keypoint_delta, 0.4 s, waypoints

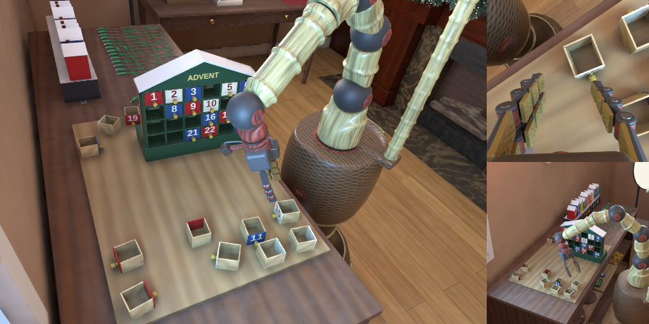R 149 665 684, 36 92 15, -5 17 -98, 59. Camera 778, 7 65 76, 99 -11 0

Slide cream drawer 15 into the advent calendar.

R514516474486509492536482495
